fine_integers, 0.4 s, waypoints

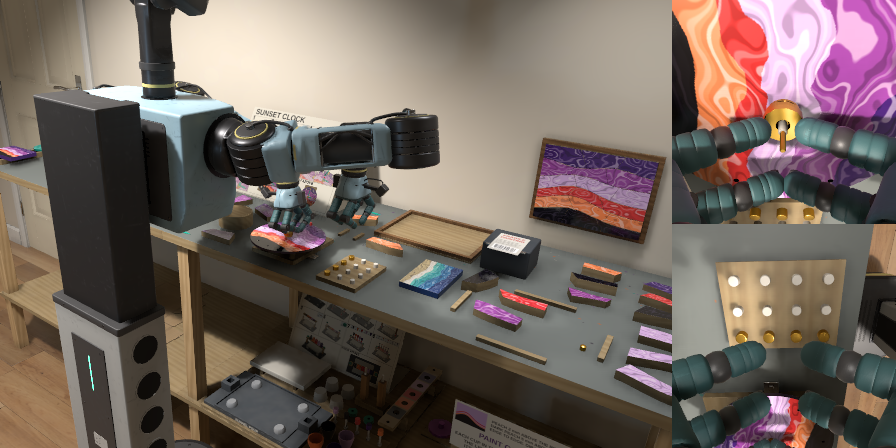R 395 -238 126, 0 0 -100, -100 0 0, 19, tips 19 -18 110, 19 17 109, -19 17 109, -19 -17 109. L 417 -49 46, 0 -17 -99, 100 0 0, 12, tips 19 14 109, 19 -15 109, -19 -7 106, -19 7 106. Base. Camera -676 -919 649, 77 52 -38, 57 -82 4
39528,-23791,12601,-22169,22207,26,1857,1858,-1759,10966,1857,1718,10892,-1857,1684,10861,-1857,-1664,10893,41669,-4864,4576,21329,21354,-1800,1231,1858,1357,10911,1857,-1494,10877,-1857,-701,10595,-1857,739,10599,0,0,0

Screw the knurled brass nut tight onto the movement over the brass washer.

39536,-23779,12601,-22176,22213,14,1851,1858,-1828,10964,1857,1781,10884,-1857,1666,10860,-1857,-1670,10874,39915,-3913,4515,29545,8825,-2591,0,1857,941,10671,1857,-789,10492,-1857,-636,10567,-1857,674,10571,-1,-6,0
